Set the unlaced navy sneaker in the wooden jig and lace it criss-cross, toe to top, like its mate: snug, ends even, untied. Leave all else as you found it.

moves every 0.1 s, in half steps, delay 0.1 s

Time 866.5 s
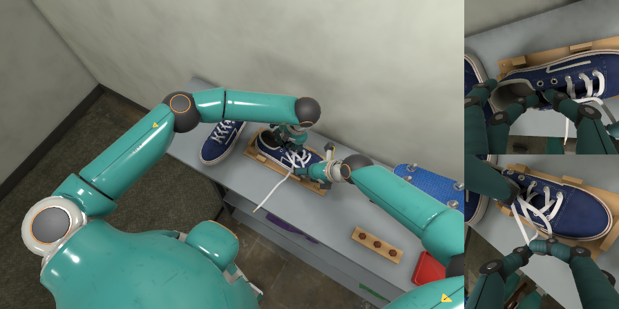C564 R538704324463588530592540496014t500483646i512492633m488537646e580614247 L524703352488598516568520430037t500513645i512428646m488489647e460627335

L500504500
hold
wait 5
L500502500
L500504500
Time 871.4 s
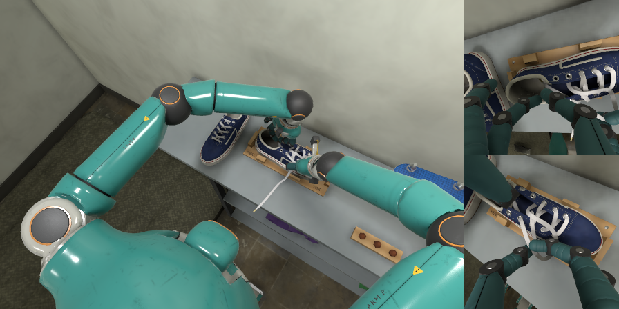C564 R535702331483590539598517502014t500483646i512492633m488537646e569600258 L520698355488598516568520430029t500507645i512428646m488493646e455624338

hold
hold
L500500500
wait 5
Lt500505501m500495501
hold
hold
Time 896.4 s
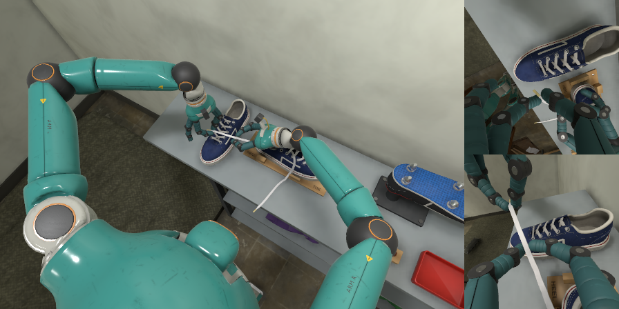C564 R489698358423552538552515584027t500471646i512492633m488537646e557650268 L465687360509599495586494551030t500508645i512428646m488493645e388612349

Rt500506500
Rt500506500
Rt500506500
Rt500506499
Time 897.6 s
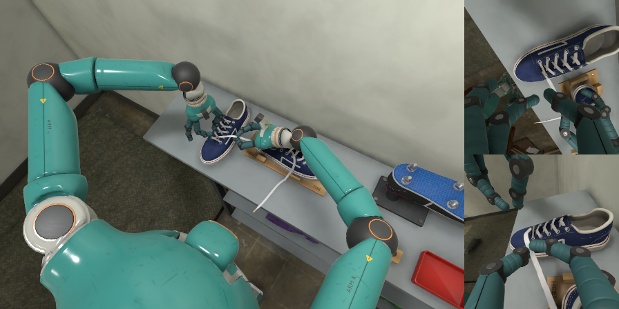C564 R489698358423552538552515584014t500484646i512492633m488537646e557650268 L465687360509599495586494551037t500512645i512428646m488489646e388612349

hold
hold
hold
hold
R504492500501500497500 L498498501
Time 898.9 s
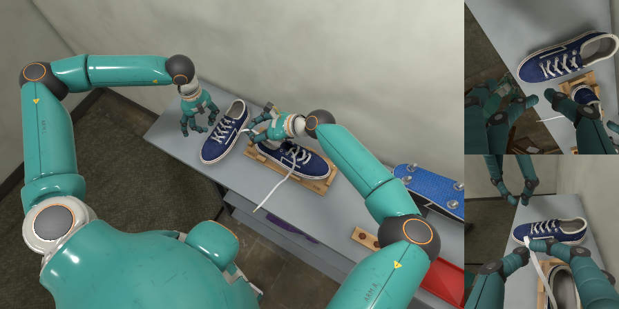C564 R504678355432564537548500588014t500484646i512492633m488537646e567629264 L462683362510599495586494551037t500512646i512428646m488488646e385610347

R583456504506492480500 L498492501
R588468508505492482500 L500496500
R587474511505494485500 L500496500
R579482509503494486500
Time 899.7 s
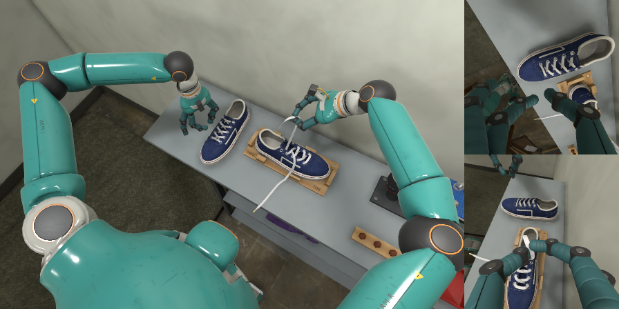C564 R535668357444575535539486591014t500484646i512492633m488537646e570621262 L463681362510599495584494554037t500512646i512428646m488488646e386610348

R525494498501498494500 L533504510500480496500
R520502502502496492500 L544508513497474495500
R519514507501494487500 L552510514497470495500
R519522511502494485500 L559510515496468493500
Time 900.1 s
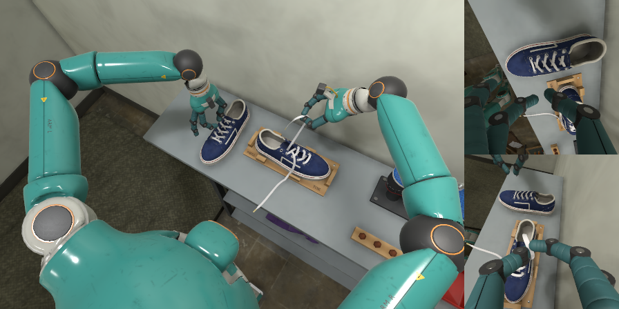C564 R540668357447578535535483592014t500483646i512492633m488537646e569620263 L472682365514599495572493569037t500512646i512428646m488488646e393612350

R517530513502494485500 L561510518496466493500
R515536512502492485500 L563512517494464494500e550508508
R513538513503492486500 L563512517494464494500
R509534511502496489500 L563510517495464492500
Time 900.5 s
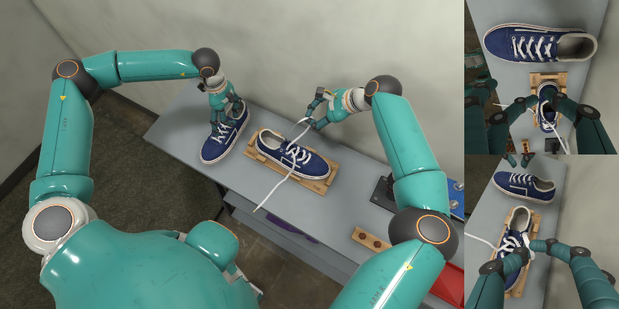C564 R544675360454582533528478593014t500483646i512492633m488537646e566623266 L486685369520598496552493585037t500512646i512428646m488488646e404614352

R506528506502498492500 L561510518493464493500
R502520503 L563512517493464493500
R501514502 L562514515493466493500
R500508500 L560514516493466493500
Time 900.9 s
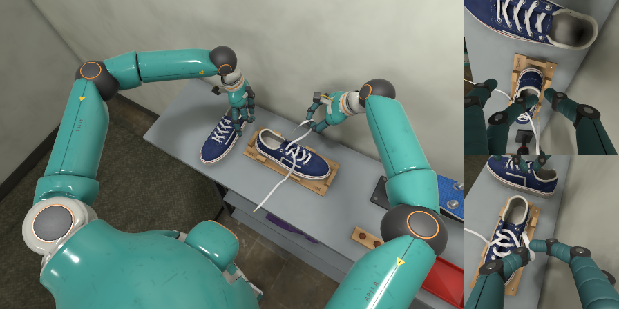C564 R544680361457584533526476594014t500484646i512492633m488537646e565624267 L498687372526597496530496595037t500512646i512428646m488488646e412617352

R500504500 L557516516491468494500
L549522514492472495500
L541526512494476494500
L531528508497482495500
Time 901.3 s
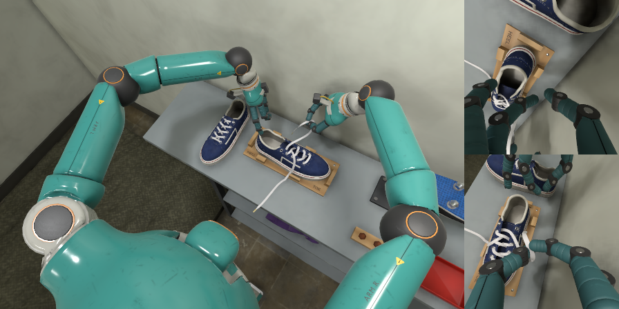C564 R545681361457584534526476594014t500484646i512492633m488537646e565625267 L511692376531595496506502600037t500512646i512428646m488488646e424622351

R500500500 L522526505498488497500
L511522502499494498500
L506518501
L503512501
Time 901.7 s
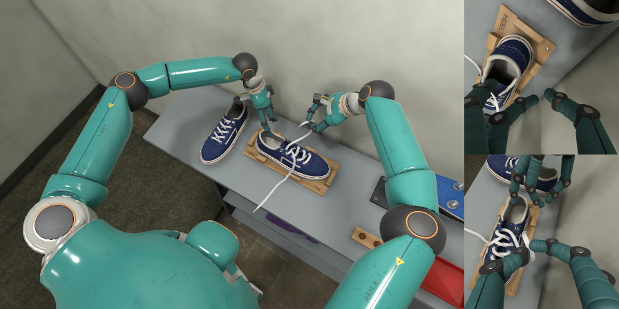C564 R545680361457584534526476594014t500484646i512492633m488537646e565625267 L514697376533595497500503600037t500512646i512428646m488488646e428626350

hold
L498500501
hold
hold
hold
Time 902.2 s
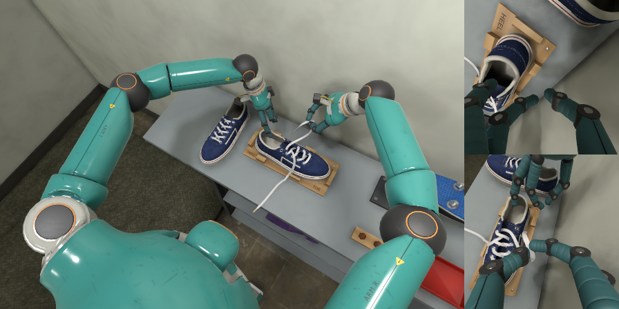C564 R545681361457584534526476594014t500484646i512492633m488537646e565625267 L514697376533594497500503600037t500512646i512428646m488488646e428626350

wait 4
R499500498
hold
R499500498
R498500497
R496500493
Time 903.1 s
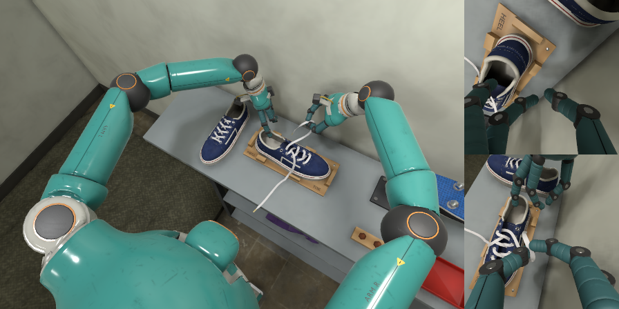C564 R544680360457584534526476593014t500484646i512492633m488537646e565625267 L514697376533594497500503600037t500512646i512428646m488488646e428626350

R496500493
R494500494
R493500493
R493500493
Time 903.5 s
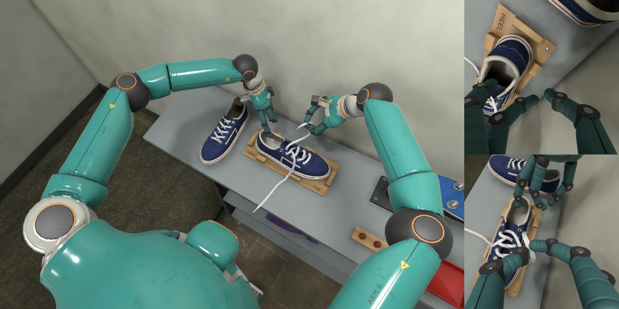C564 R543681359457584534526476593014t500484646i512492633m488537646e567624265 L514697376533594497500503600037t500512646i512428646m488488646e428626350

R496500493
R497500495
R495500496
R495500496
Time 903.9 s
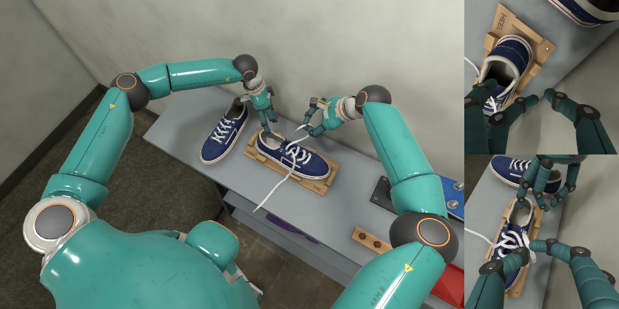C564 R542681357457584534526476593014t500484646i512492633m488537646e568624264 L514697376533594497500503600037t500512646i512428646m488488646e428626350

hold
R498502497
hold
hold
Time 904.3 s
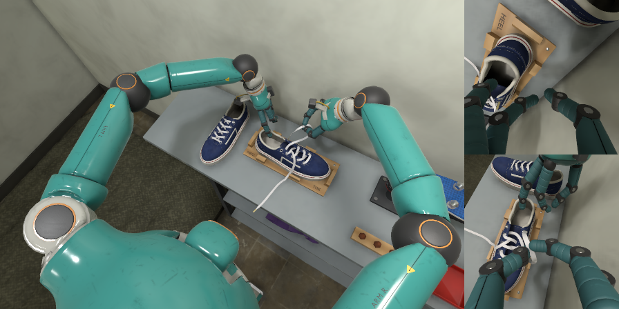C564 R541681357457584534526476594014t500484646i512492633m488537646e569624263 L514697376533594497500503600037t500512646i512428646m488488646e428626350

hold
hold
hold
hold
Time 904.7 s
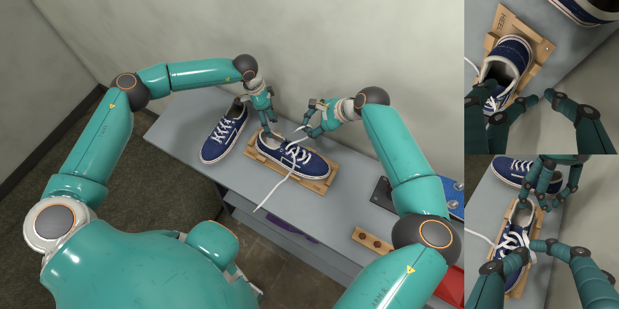C564 R541681357457584534526476593014t500484646i512492633m488537646e569624263 L514697376533594497500503600037t500512646i512428646m488488646e428626350

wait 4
R499502498
hold
R500502500
R500502500
hold
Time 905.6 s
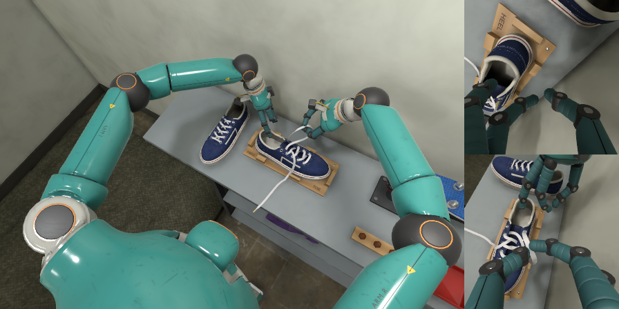C564 R541681357457584534526476593014t500484646i512492633m488537646e569624263 L514697376533594497500503600037t500512646i512428646m488488646e428626350

R499502498
hold
R500502500
R500502500
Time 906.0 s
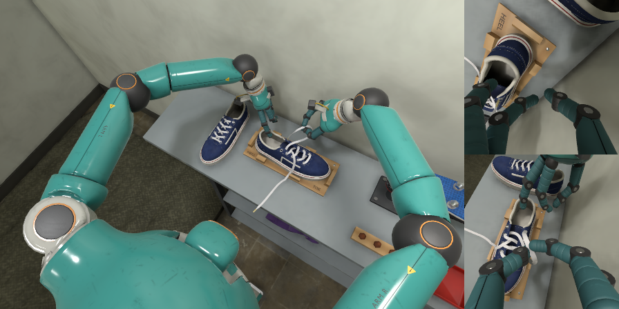C564 R541681356457584534526476593014t500484646i512492633m488537646e569624263 L514697376533594497500503600037t500512646i512428646m488488646e428626350

hold
R499502498
hold
R500502500
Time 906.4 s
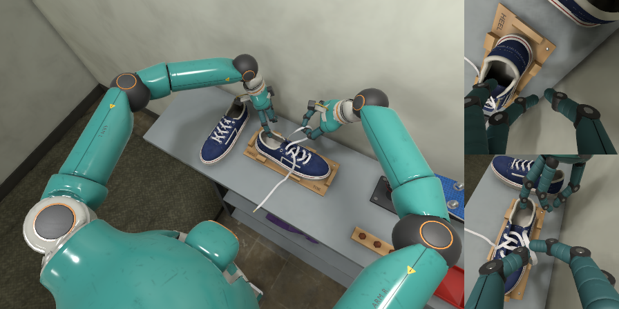C564 R541682356457584534526476593014t500484646i512492633m488537646e569625263 L514697376533594497500503600037t500512646i512428646m488488646e428626350

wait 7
R500502500
Re497494502
R501502502
R501500502
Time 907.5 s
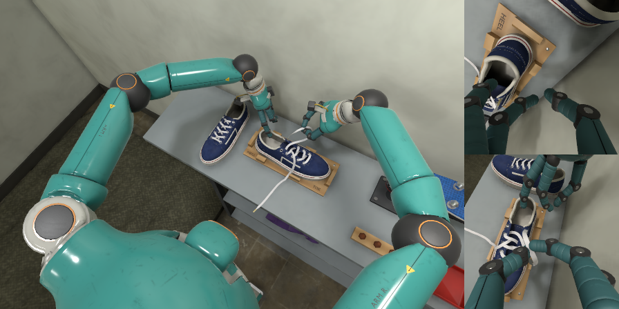C564 R541682357457584534526476593014t500484646i512492633m488537646e568624263 L514697376533594497500503600037t500512646i512428646m488488646e428626350

R500506500
R501504502
R501504502
R501506502
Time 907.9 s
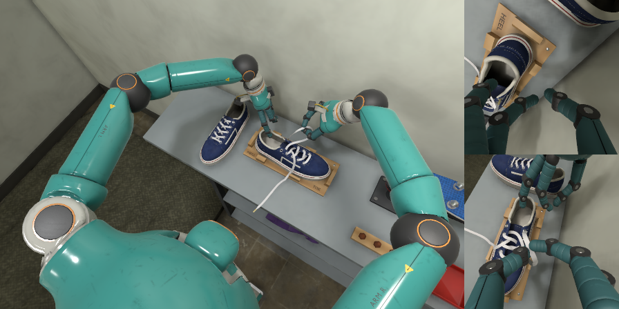C564 R541683357457584534526476594014t500484646i512492633m488537646e568625264 L514697376533594497500503600037t500512646i512428646m488488646e428626350

R501506502
R501504502
R500504500
hold
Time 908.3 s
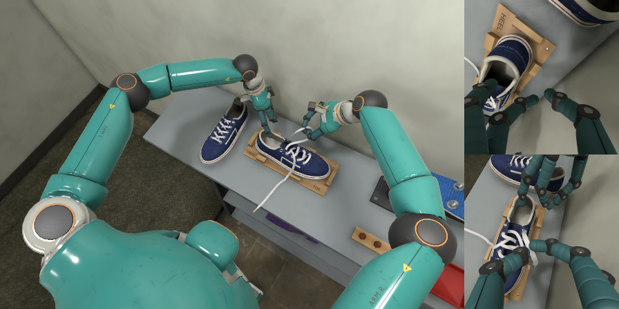C564 R541684357457584534526476594014t500484646i512492633m488537646e568625264 L514697376533594497500503600037t500512646i512428646m488488646e428626350

hold
hold
R500504500
R500506500
R498510501500498500500
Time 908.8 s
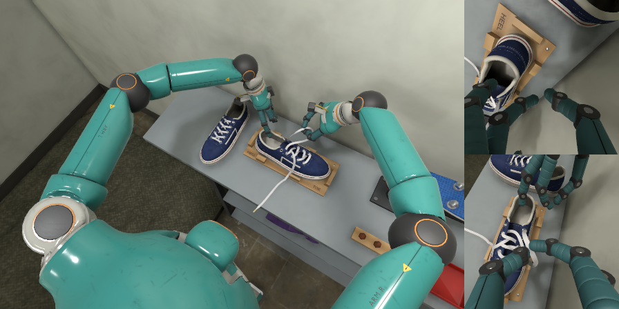C564 R541685357457584534526476594014t500484646i512492633m488537646e568626264 L514697376533594497500503600037t500512646i512428646m488488646e428626350

R499512503499496498500
R505514508492490495500 L501500494501506502500
R511512514490484492500 L504498491503514501500
R511512514497480495500 L505498485506522501500
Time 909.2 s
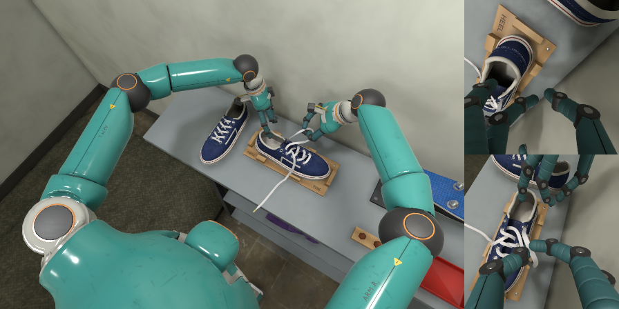C564 R543688358457586527518479596014t500484646i512492633m488537646e562628269 L514697375532595497505502600037t500512646i512428646m488488646e428626350

R512514511509480499500 L504498481506530501500
R513516506521482503500 L504498476507534503500
R512518504529482505500 L506496475507534503500
R512518504533484507500 L507496477507534503500
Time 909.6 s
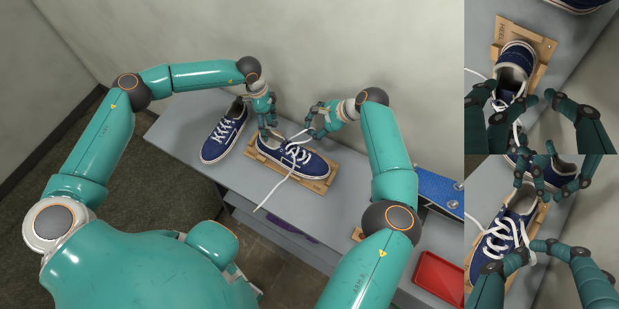C564 R545691360452582531505467594014t500484646i512492633m488537646e561633269 L515697371529595494528497596037t500512646i512428646m488488646e429626350

R512516504533484510500 L505496478506534501500
R510516505533484510500 L503498479506534501500
R510518505531484508500 L505498478507534503500
R509520504530486509500 L504498476507534503500
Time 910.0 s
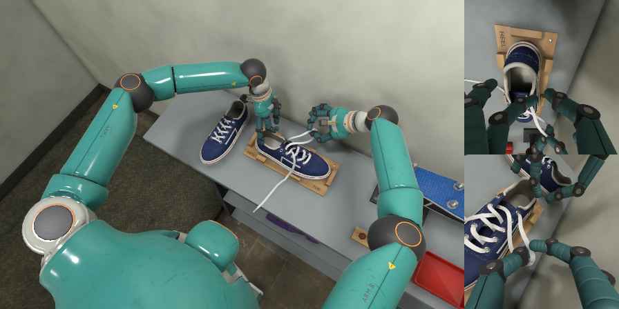C564 R547695361442570543497446584014t500484646i512492633m488537646e564642265 L516696366526596492552494585037t500512646i512428646m488488646e431626349

R508520505525490510500 L504496476507534503500
R497522507514500510500 L505498478508534502500
R488522508501508509500 L505498478508534502500
R483524506492514510500 L503498479507534503500
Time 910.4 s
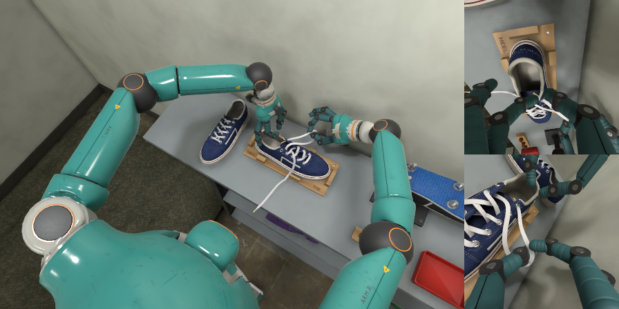C564 R547699363437560549500437577014t500484646i512492633m488537646e562648264 L517696361522597491572490569037t500512646i512428646m488488646e433625348

R483524506489516512500 L505498478506534501500
R485520507490514511500 L505500478506532501500
R489514505493510507500e502502499 L503504482504528502500
L502506489504518502500
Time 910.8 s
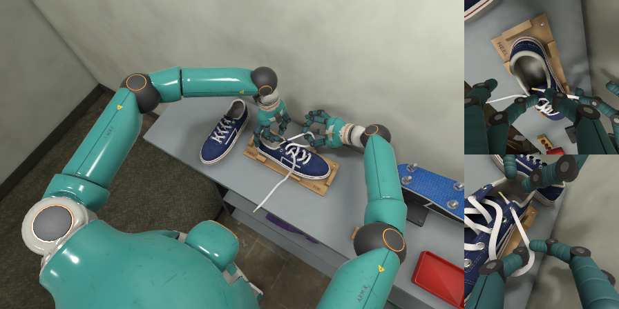C564 R543703364438559551512443581014t500484646i512492633m488537646e561651264 L518696356518598490586489549037t500512646i512428646m488488646e435625348

L501510494
hold
R500500500 L500504500500500500500
hold
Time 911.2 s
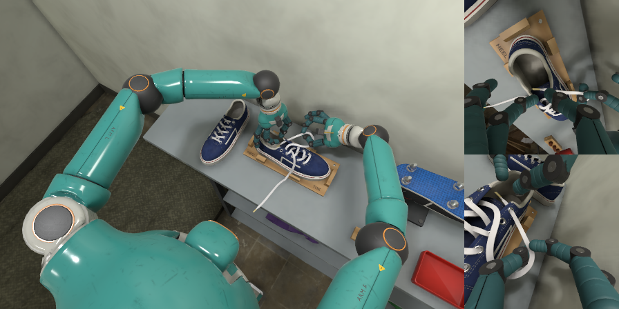C564 R543703364438559551512443581014t500484646i512492633m488537646e561650264 L518697356517598491588489547037t500512646i512428646m488488646e436625348

L500500500
hold
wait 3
L500500500500506500500
L500500500502514499500
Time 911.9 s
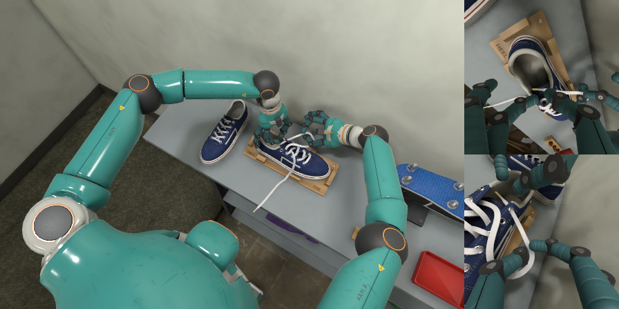C564 R543703364438559551512443581014t500484646i512492633m488537646e561650264 L518697356517598491589489545037t500512646i512428646m488488646e436625348

L502500499502524499500
L504498500502530499500
L504498500503534498500
L503500498503536498500
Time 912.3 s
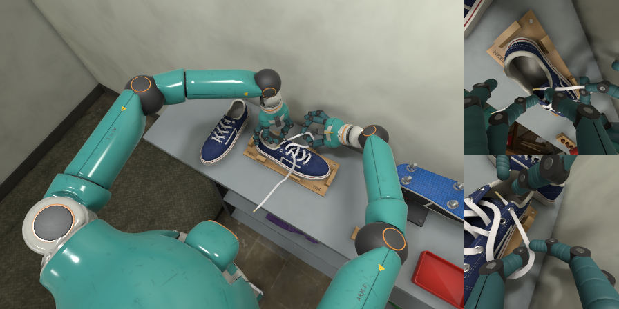C564 R543703364438559551512443581014t500484646i512492633m488537646e561650264 L519697356516598489596487525037t500512646i512428646m488488646e437626347

L502500499503536498500
L503498498503536498500
L504498500503536498500
L504498500503536498500
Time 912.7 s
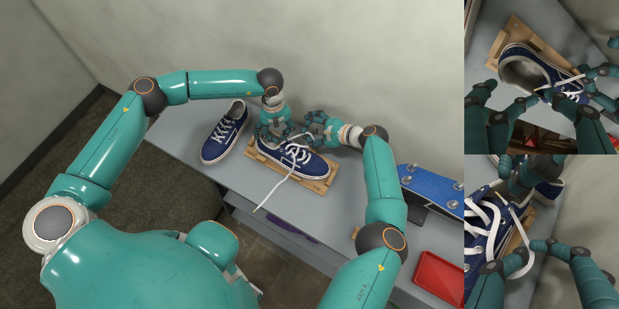C564 R543703364438559551512443581014t500484646i512492633m488537646e561650264 L519696355514598487599486498037t500512646i512428646m488488646e439627346

L503500498503536498500
L503500501503536498500
L503500501502536496500
L503498498502536496500
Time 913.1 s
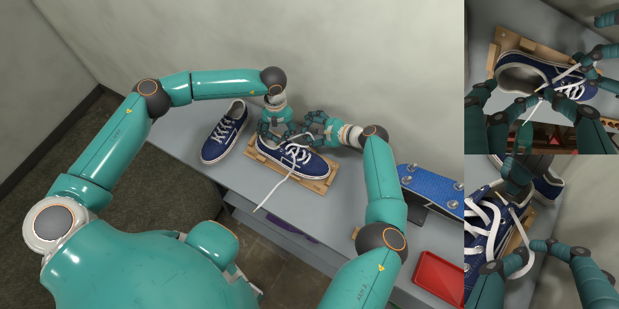C564 R543703364438559551512443581014t500484646i512492633m488537646e561650264 L520696355512598486594484471037t500512646i512428646m488488646e441628346

L503498498502536496500
L504498500502536496500
L504500500501536497500
L503500501502536499500
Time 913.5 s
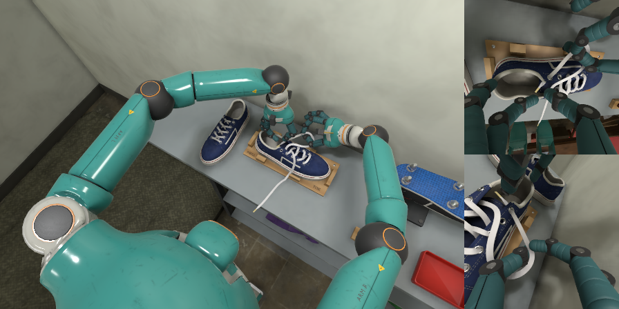C564 R543703364438559551512443581014t500484646i512492633m488537646e561650264 L521696355511598484583482447037t500512646i512428646m488488646e443628345

L503500501502536496500
L504498500502536496500
L502498499502536496500
L504498500502536496500
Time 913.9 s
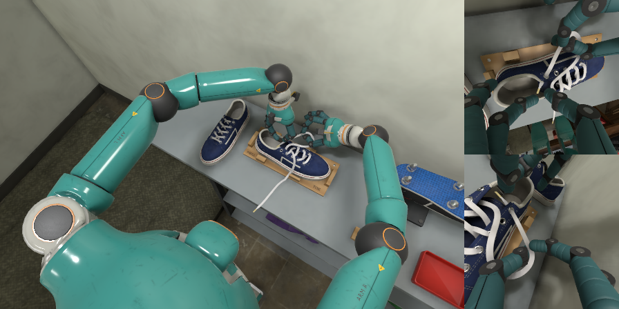C564 R543703364438559551512443581014t500484646i512492633m488537646e561650264 L521696355508598483565482426037t500512646i512428646m488488646e445629344

L504498500500536496500
L504498500500536496500
L503500501502534496500
L504500500502534496500
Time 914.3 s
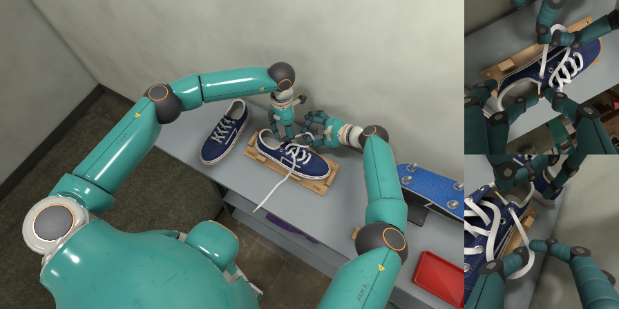C564 R543703364438559551512443581014t500484646i512492633m488537646e561650264 L522696355507598482545481413037t500512646i512428646m488488646e447629343

L504502500501530497500
L502506499501524497500
L500514500501514497500
L500518500
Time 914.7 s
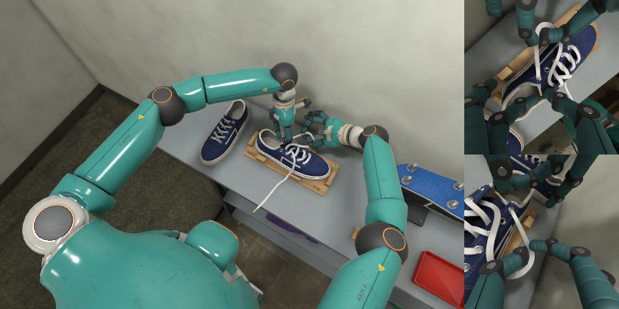C564 R543703364438559551512443581014t500484646i512492633m488537646e561650264 L522697355506598481525481405037t500512646i512428646m488488646e449630341

L500516500
L500510500
hold
L500502500
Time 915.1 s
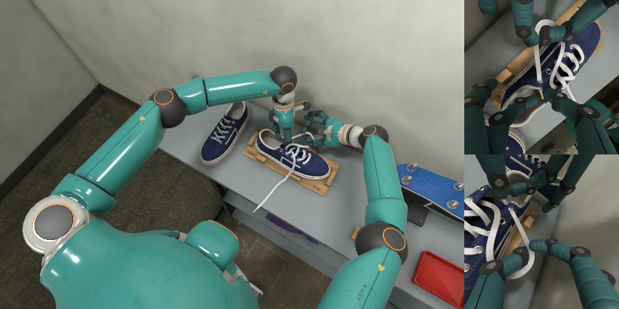C564 R543703364438559551512443581014t500484646i512492633m488537646e561650264 L522699355506598481525480405037t500512646i512428646m488488646e449632341

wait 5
L502500499
L502502499
L502504496
L501508497
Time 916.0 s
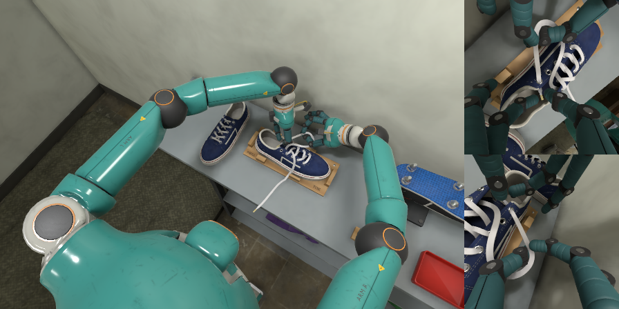C564 R543703364438559551512443581014t500484646i512492633m488537646e561650264 L523700354506598481525481405037t500512646i512428646m488488646e450632341

L501510497
L500512500
L500512500
L500512500
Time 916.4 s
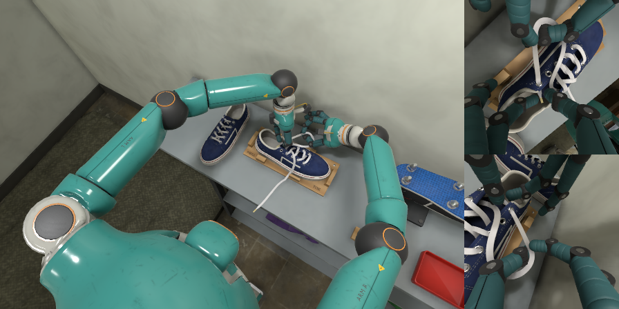C564 R543703364438559551512443581014t500484646i512492633m488537646e561650264 L523702354506598481525480405037t500512646i512428646m488488646e450633341

L500510500
L500508500
hold
hold
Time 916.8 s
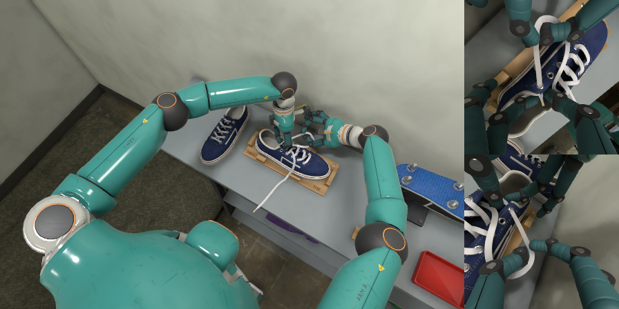C564 R543703364438559551512443581014t500484646i512492633m488537646e561650264 L523704354506598481525481405037t500512646i512428646m488488646e450634340

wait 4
Lt500495499m500505499
hold
Lm500505499
hold
hold
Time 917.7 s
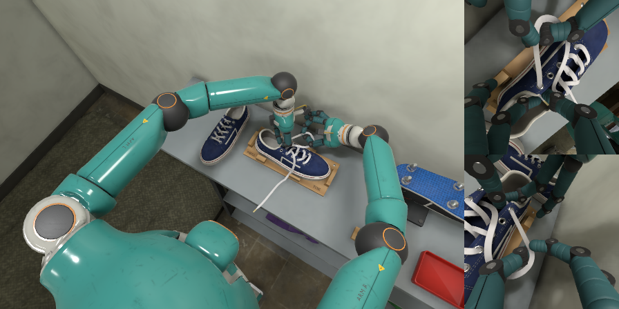C564 R543703364438559551512443581014t500484646i512492633m488537646e561650264 L523704354506598481525481405030t500508645i512428646m488493646e450634340

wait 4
Rt500496499
hold
Rt500496500
Rt500494500
Rt500494501
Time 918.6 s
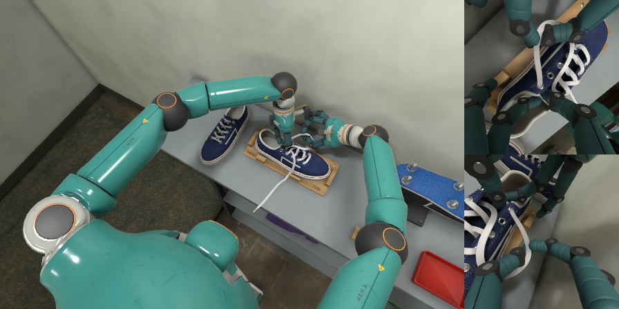C564 R543703364438559551512443581019t500479645i512492633m488537646e561650264 L523704354506598481525481405030t500508645i512428646m488493646e450634340

Rt500494500
Rt500494500
Rt500494500
Rt500494500
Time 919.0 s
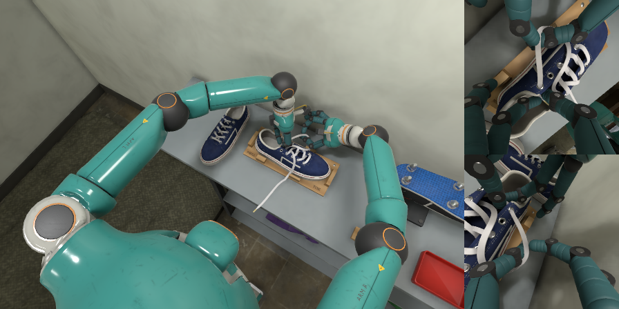C564 R543703364438559551512443581026t500471645i512492633m488537646e561650264 L523704354506598481525481405030t500508645i512428646m488493646e450634340

hold
Rt500498500
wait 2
R502500496
R506498491
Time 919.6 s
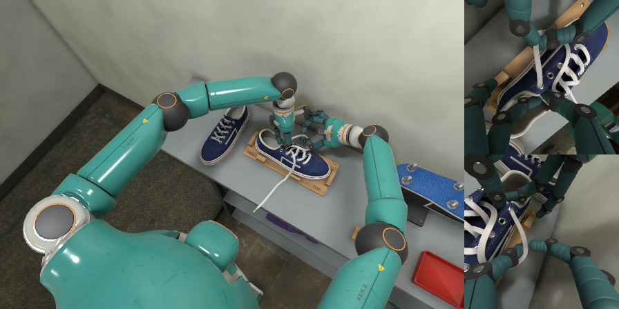C564 R543703364438559551512443581030t500468645i512492633m488537646e561650264 L523704354506598481525481405030t500508645i512428646m488493646e450634340

R511490484
R513482480
R517470478497504502500
R515462476492506503500
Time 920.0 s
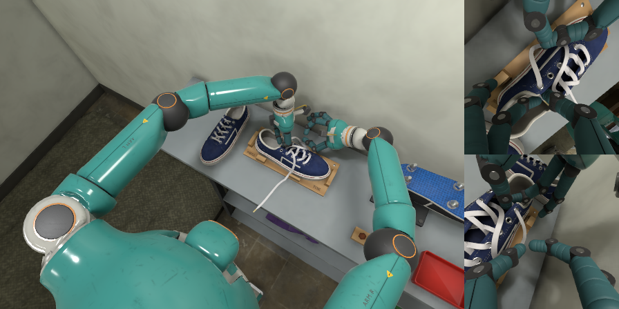C564 R546701360438559551513443581030t500468645i512492633m488537646e568649259 L523704354506598481525481405030t500508645i512428646m488493646e450634340

R513462475488510503500
R510470475483516506500 L498498501
R506482475479520508500 L497494502
R503488475476522511500 L493488504
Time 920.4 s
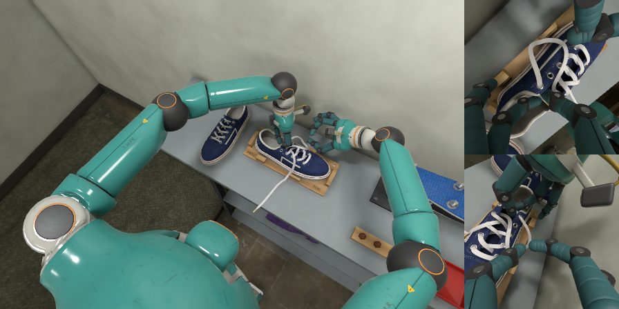C564 R548694355441563551523452585030t500468645i512492633m488537646e575643252 L523704354506598481525481405030t500508645i512428646m488493646e450634341

R501492476473524510500 L492484505
R503492475473524510500 L490480506
R503492475473524510500e515462486 L487476509501502502500
R503492475473524510500 L479472511505506504500
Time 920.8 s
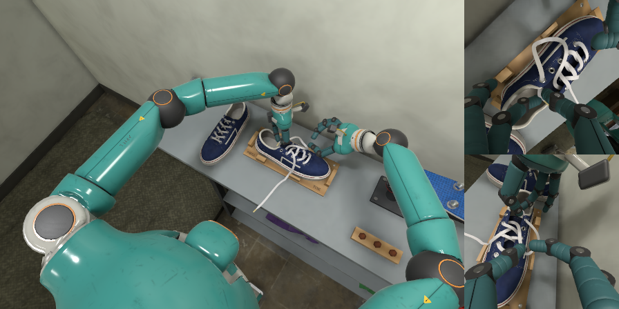C564 R549692350445568549542471586030t500468645i512492633m488537646e579636248 L521700355505598481525481405030t500508645i512428646m488493646e447631342

R501492476475522509500 L471468514512510507500
R500496474473522510500 L464466514516512511500
R503492475472524508500 L458462515520516513500
R503492475472524508500 L453458516522518517500
